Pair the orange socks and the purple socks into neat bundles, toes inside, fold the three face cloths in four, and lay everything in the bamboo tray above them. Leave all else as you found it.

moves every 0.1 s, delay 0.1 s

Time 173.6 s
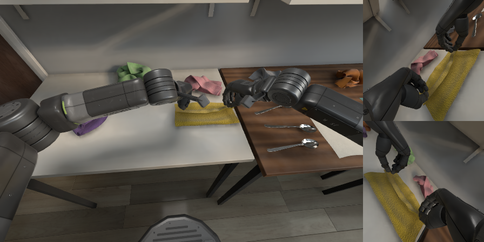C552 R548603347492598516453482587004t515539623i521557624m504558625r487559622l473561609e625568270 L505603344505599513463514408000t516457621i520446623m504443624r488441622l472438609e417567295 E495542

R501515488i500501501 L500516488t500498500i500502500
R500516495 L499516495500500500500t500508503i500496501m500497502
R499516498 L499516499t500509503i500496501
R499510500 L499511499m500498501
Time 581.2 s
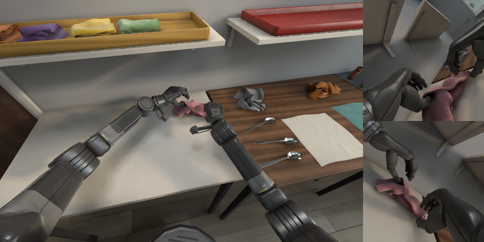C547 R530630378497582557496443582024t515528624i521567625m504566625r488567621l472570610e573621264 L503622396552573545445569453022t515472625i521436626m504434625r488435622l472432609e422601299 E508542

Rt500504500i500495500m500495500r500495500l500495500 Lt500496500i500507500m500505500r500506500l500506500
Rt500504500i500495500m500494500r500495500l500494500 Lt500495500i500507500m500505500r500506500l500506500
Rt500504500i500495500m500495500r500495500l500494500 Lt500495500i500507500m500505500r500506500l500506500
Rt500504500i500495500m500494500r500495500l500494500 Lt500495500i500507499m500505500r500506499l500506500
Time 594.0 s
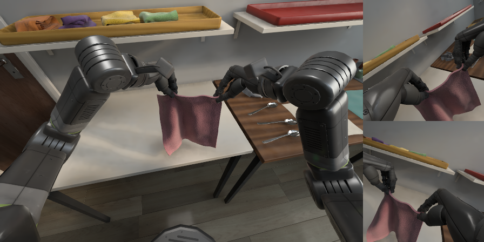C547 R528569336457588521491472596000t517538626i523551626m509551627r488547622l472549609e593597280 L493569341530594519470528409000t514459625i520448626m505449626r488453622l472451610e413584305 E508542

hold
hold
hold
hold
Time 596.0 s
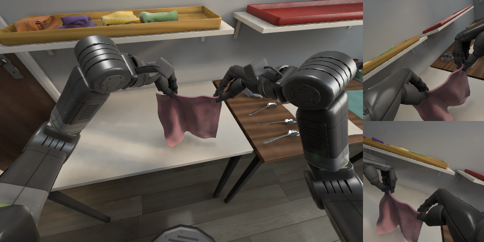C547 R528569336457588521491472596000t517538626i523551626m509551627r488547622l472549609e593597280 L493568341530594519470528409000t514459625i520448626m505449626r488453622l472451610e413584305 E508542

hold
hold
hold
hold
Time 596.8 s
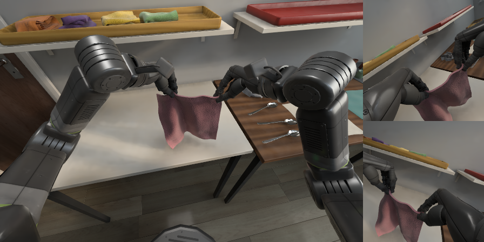C547 R528569336457588521491472596000t517538626i523551626m509551627r488547622l472549609e593597280 L493568341530594519470528409000t514459625i520448626m505449626r488453622l472451610e413584305 E508542

hold
hold
hold
hold
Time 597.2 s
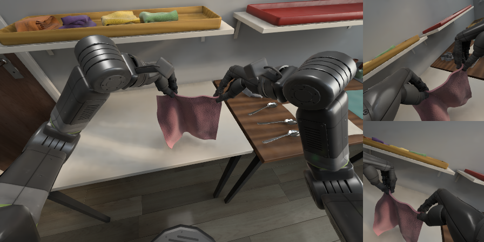C547 R528569336457588521491472596000t517538626i523551626m509551627r488547622l472549609e593597280 L493568341530594519470528409000t514459625i520448626m505449626r488453622l472451610e413584305 E508542

hold
hold
hold
hold
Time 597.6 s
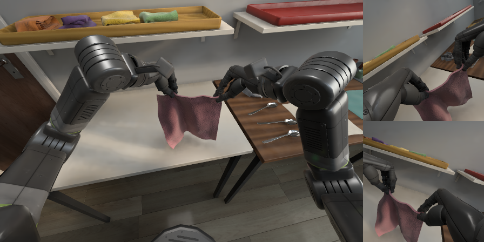C547 R528569336457588521491472596000t517538626i523551626m509551627r488547622l472549609e593597280 L493568341530594519470528409000t514459625i520448626m505449626r488453622l472451610e413584305 E508542

hold
hold
hold
hold
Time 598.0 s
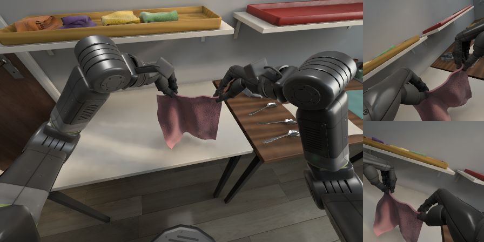C547 R528569336457588521491472596000t517538626i523551626m509551627r488547622l472549609e593597280 L493568341530594519470528409000t514459625i520448626m505449626r488453622l472451610e413584305 E508542

hold
hold
hold
hold
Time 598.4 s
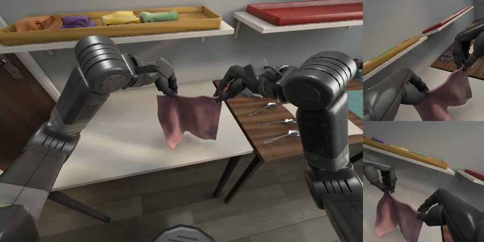C547 R528569336457588521491472596000t517538626i523551626m509551627r488547622l472549609e593597280 L493568341530594519470528409000t514459625i520448626m505449626r488453622l472451610e413584305 E508542

hold
hold
hold
hold
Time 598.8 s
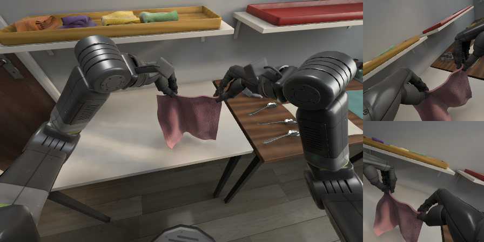C547 R528569336457588521491472596000t517538626i523551626m509551627r488547622l472549609e593597280 L493568341530594519470528409000t514459625i520448626m505449626r488453622l472451610e413584305 E508542

hold
hold
hold
hold
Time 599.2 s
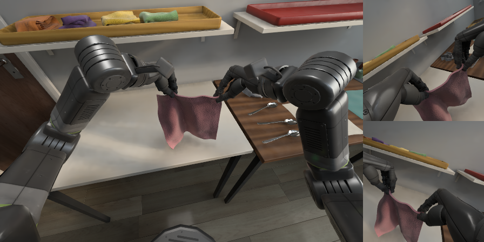C547 R528569336457588521491472596000t517538626i523551626m509551627r488547622l472549609e593597280 L493568341530594519470528409000t514459625i520448626m505449626r488453622l472451610e413584305 E508542

hold
hold
hold
R501501502 L501502502500499502500
R501503505499500500500 L501505505501499505500
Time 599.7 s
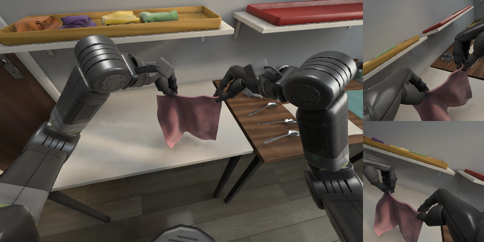C547 R528569336457588521491472596000t517538626i523551626m509551627r488547622l472549609e593597280 L493568341530594519470528409000t514459625i520448626m505449626r488453622l472451610e413583305 E508542

R502506508 L502507508501499506500
R502506509499500500500 L502508509501498507500
R503507510499500500500 L502508510501498507500
R503507511 L502509511501498507500
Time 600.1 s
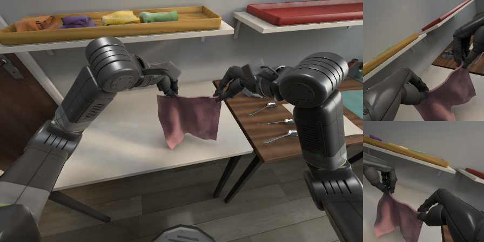C547 R529571339457588520491473596000t517538626i523551626m509551627r488547622l472549609e593597280 L493572345521596521469526409000t514459625i520448626m505449626r488453622l472451610e415582307 E508542

R503508512499500500500 L502510512501498507500
R503509513498500500500 L502510513501498506500
R503509514 L502510514500498505500
R503510514499500500500 L502510514500499504500
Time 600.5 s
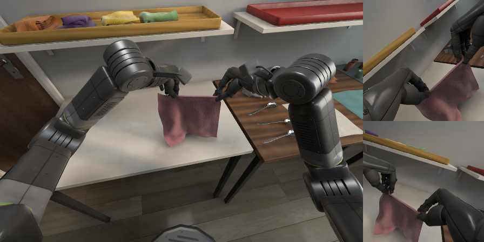C547 R530575345457589518491476597000t517538626i523551626m509551627r488547622l472549609e592598279 L494576350512597522469525408000t514459625i520448626m505449626r488453622l472451610e417582308 E508542

R503510515 L503511515500499504500
R503511516499501500500 L503511516500499503500
R503511516 L503511516500498503500
R503511516499501501500 L502511516500498503500
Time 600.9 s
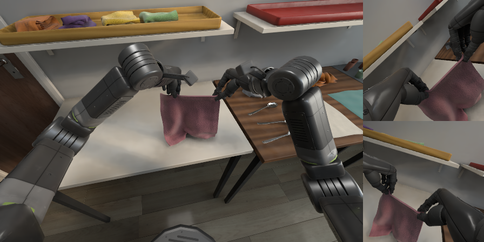C547 R531579351457589517491477597000t517538626i523551626m509551627r488547622l472549609e591599279 L495581356507597521470522407000t514459625i520448626m505449626r488453622l472451610e420582308 E508542

R503511517 L503510516
R503512517499500500500 L502510517500499502500
R503512517499500500500 L503510517
R502511517499501500500 L502511517
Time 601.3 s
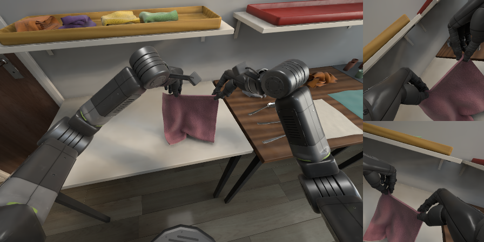C547 R532585358457589516491479597000t517538626i523551626m509551627r488547622l472549609e590600279 L496585363503598521471521407000t514459625i520448626m505449626r488453622l472451610e422583309 E508542

R502511516499501501500 L502511516
R502511516 L502510516
R503511515 L502509515
R503510515499501500500 L502509515
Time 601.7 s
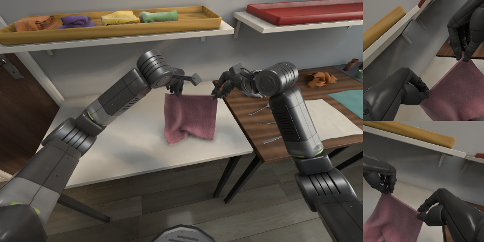C547 R533589365456589515492480598000t517538626i523551626m509551627r488547622l472549609e588600280 L497590370503598521471521407000t514459625i520448626m505449626r488453622l472451610e424584309 E508542

R503510514 L502510514
R502509514 L502509514
R502509513 L502509513
R502508513499500501500 L502508512
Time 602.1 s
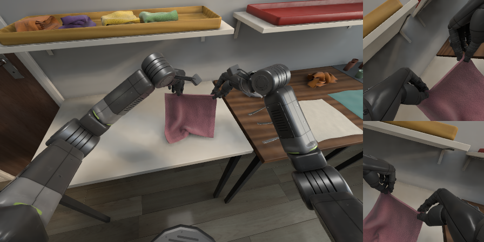C547 R534594371456589514493481598000t517538626i523551626m509551627r488547622l472549609e586599282 L498594376503598521471521407000t514459625i520448626m505449626r488453622l472451610e426585309 E508542

R502508512 L502507511
R502507511 L502506511
R502506509500501500500 L501506510
R501505507 L501505508
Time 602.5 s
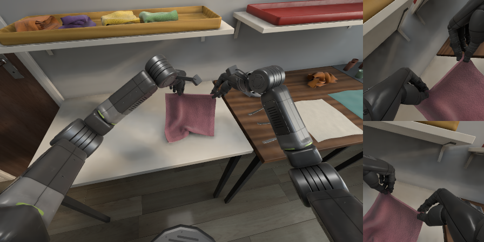C547 R535597376455589513493482598000t517538626i523551626m509551627r488547622l472549609e585598283 L499597381503598521471521407000t514459625i520448626m505449626r488453622l472451610e428586309 E508542

R501503504 L500502504
R500501501500500500500 L500500501
hold
R500498499
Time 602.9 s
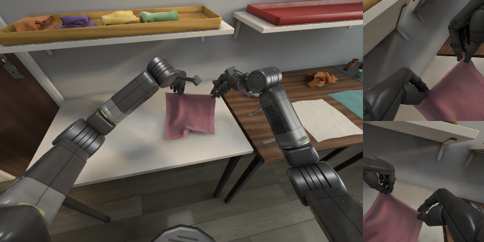C547 R535599378455589513494483598000t517538626i523551626m509551627r488547622l472549609e584598283 L499599383503598521471521407000t514459625i520448626m505449626r488453622l472451610e428586309 E508542

hold
hold
hold
hold
L499498499
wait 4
R501500503 L500500503e500496502
R501501507501500500500 L501501507
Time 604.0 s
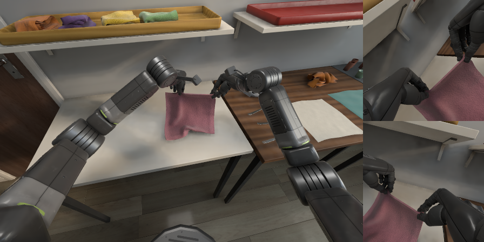C547 R535599378455589513494483598000t517538626i523551626m509551627r488547622l472549609e584598284 L499599383503598521471521407000t514459625i520448626m505449626r488453622l472451610e428585310 E508542

R502501511 L501502511501500499500
R502501512502500500500 L502502512502500499500
R502502513502500500500 L502502513502500499500
R502503514502500500500 L502503514502500499500
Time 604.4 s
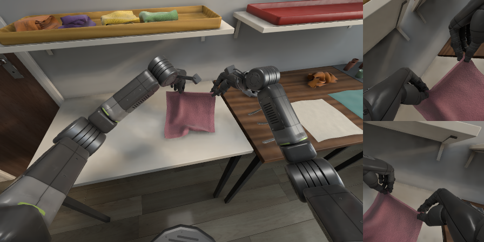C548 R536600383455588515494481598000t517538626i523551626m509551627r488547622l472549609e582596285 L499600388504597523471523407000t514459625i520448626m505449626r488453622l472451610e430585310 E508542

R502503515502500501500 L502503515503500498500
R502503516503500501500 L502504516503500498500
R502504516503500500500 L502504516503501498500
R503505517503500500500 L502504517503501498500
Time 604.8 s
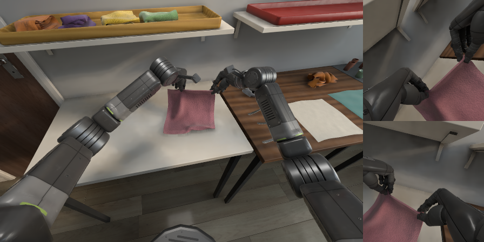C548 R536602390455587517494478597000t517538626i523551626m509551627r488547622l472549609e580594287 L500602395507596526471527408000t514459625i520448626m505449626r488453622l472451610e432585310 E508542

R503505517503500500500 L502504517503500498500
R503505517503500500500 L502505517503500498500
R502505516503500500500 L502505516503500498500
R503504515503500500500 L502505515503500498500
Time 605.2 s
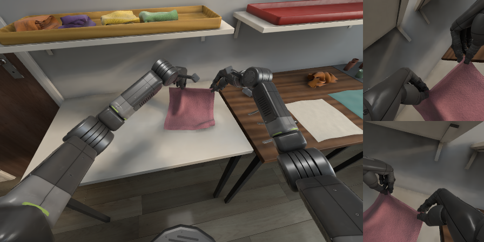C548 R537604397455587520494474596000t517538626i523551626m509551627r488547622l472549609e576591290 L501604402510595529471531409000t514459625i520448626m505449626r488453622l472451610e435585311 E508542

R502505514 L502505515503500498500
R502505514502500500500 L502505514503500498500
R503504514503500500500 L501505513502501498500
R502504512 L501505512502501498500
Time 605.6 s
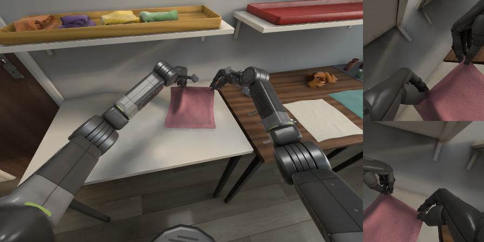C548 R538607403454586522493472596000t517538626i523551626m509551627r488547622l472549609e573587293 L502607408512594532472534410000t514459625i520448626m505449626r488453622l472451610e439584311 E508542

R502503510502501500500 L501504510502500498500
R502503508502501500500 L501503508503500499500
R501501504 L500501504
R500500501 L500500501
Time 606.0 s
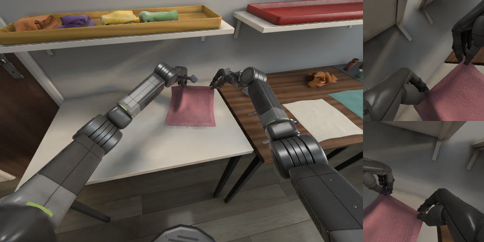C548 R539608407454585525494469595000t517538626i523551626m509551627r488547622l472549609e570584295 L503608412514593534472537411000t514459625i520448626m505449626r488453622l472451610e441584312 E508542

hold
hold
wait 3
R500497494501499500500 L500497494
R500495490502497499500 L500495490501499500500
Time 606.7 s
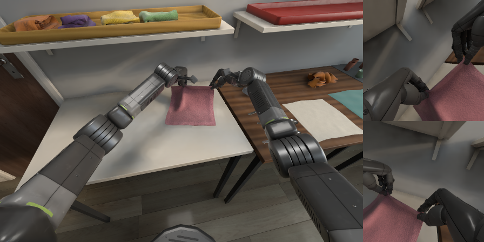C548 R539608407454585525494469595000t517538626i523551626m509551627r488547622l472549609e571585294 L503608411514593535472537411000t514459625i520448626m505449626r488453622l472451610e441584311 E508542

R500495487503496498500 L499494487
R498494486503496498500 L499495485502498501500
R498496485503496498500 L499495484503498501500
R499495485504496498500 L499496482503498501500e489506495
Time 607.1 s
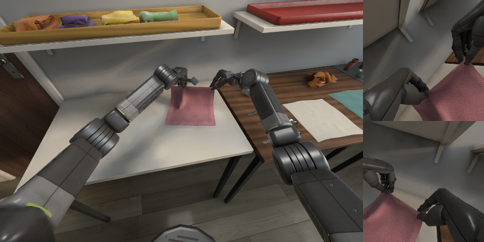C548 R539607402455586526488465593000t517538626i523551626m509551627r488547622l472549609e574590291 L503607406512592537474539412000t514459625i520448626m505450626r488453622l472451610e437588310 E508542

R499496483504496498500 L499496482503499501500e488506495
R498496482504496498500 L499497481503499501500
R498498481504495498500 L499499480503499502500
R499498481505495498500 L500498479504498501500
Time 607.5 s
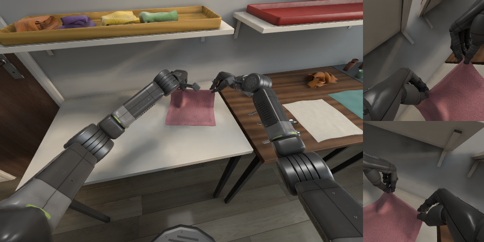C547 R538606396457585529482461590000t517538626i523551626m509551627r488547622l472549609e578596287 L502606400510590541475543413000t514459625i520448626m505450626r488453622l472451610e432591308 E508542

R499500481505495498500 L500500478504498501500
R498501480505495497500 L499502478505499501500
R498503479506495497500 L499504477506499502500
R499505479506496497500 L499505478506498502500
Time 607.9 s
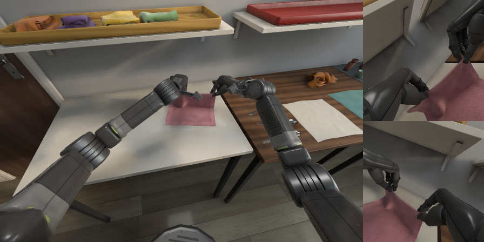C547 R538607389458585532475455586000t517538626i523551626m509551627r488547622l472549609e582602281 L502607392508588548476548416000t514459625i520448626m505450626r488453622l472451610e429597304 E508542

R499506480506496497500 L500506478506498501500
R499506481506496497500 L500507479506499501500
R499508482506496497500 L500509480506499501500
R499508483506496498500 L500509482506498501500e495511490
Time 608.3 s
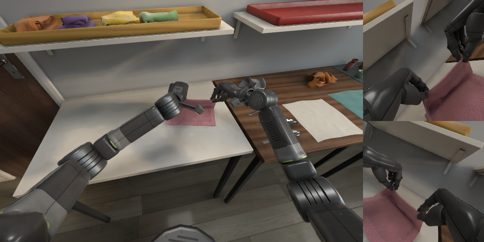C547 R537610382460584537468449580000t517538626i523551626m509551627r488547622l472549609e586608275 L502610384505583555476555420000t514459625i520448626m505450626r488453622l472451610e426603299 E508542

R499509484505497498500 L500509483506498502500
R499510485505497498500 L500510484505498502500
R499511487505498498500 L500511485505498501500
R499511488505498498500 L499512487505498501500
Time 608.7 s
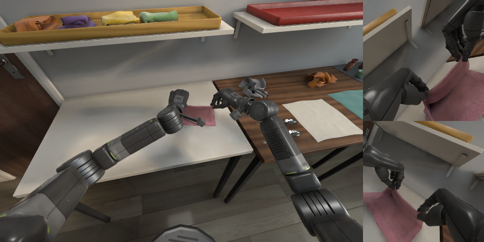C547 R537614376461582541464445575000t517538626i523551626m509551627r488547622l472549609e588612269 L501614378502579561478560423000t514459625i520448626m505450625r488453622l472451610e425607295 E508542

R499512489505498499500 L499512488505498501500
R499511490505498499500 L500512490504498501500
R500511491504498499500 L500511491504498501500
R500509492504499499500 L500509492504498501500
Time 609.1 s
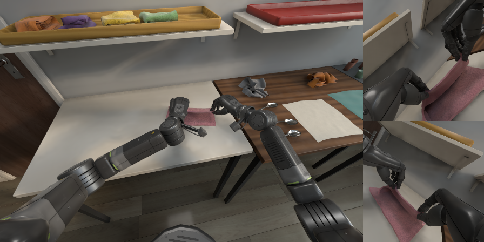C547 R537619373461580546461441571000t517538626i523551626m509551627r488547622l472549609e589615264 L501619375500575566479564426000t514459625i520448626m505450625r488453622l472451610e425611291 E508542

L500506494
L500502497
hold
hold
hold
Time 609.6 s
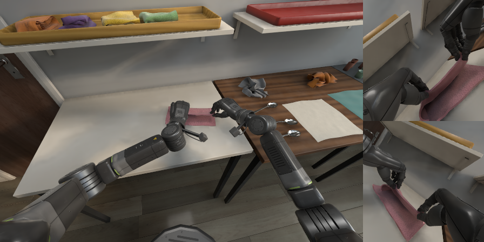C547 R537620372461579547461440569000t517538626i523551626m509551627r488547622l472549609e590616262 L501621373498574567479565427000t514459625i520448626m505450625r488453622l472451610e425613289 E508542

R499499499
hold
hold
R499499500
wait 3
R499497500 L499495501
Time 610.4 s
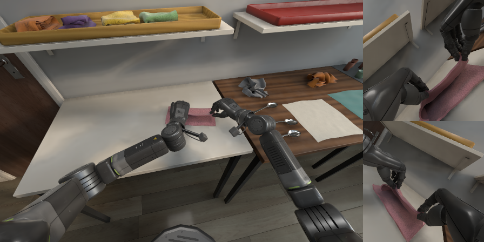C547 R537620372461579547461440569000t517538626i523551626m509551627r488547622l472549609e589616262 L501621373498574567479565427000t514459625i520448626m505450625r488453622l472451610e425613289 E508542

R499495502500500499500 L499491504499501501500
R498493503 L498488506498501502500
R497492504499499499500 L498487505498501502500
R496492503 L497486504498501502500
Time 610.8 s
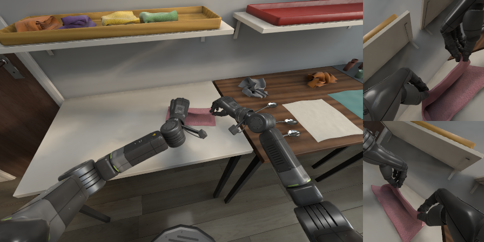C547 R536619373462580546460440570000t517538626i523551626m509551627r488547622l472549609e589615264 L501617375498576565477563426000t514459625i520448626m505450625r488453622l472451610e425611292 E508542

R496491502 L496486502498502502500
R494492500499500499500 L494486501498502502500
R492492499 L492488499499502502500e490490506
R490493499 L491488499499503502500
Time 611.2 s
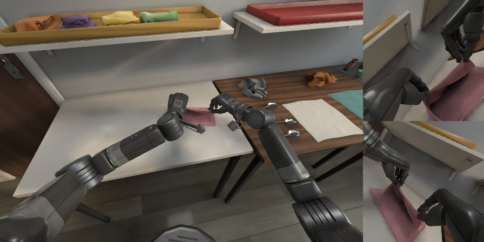C547 R534616374462581545459442570000t517538626i523551626m509551627r488547622l472549609e588614266 L499612376497577564473561425000t514459625i520448626m505450625r488453622l472451610e423607294 E508542

R489494499 L489491498499503502500
R489495499499500500500 L490491497499503501500
R491496498 L490493497499502501500
L494495497
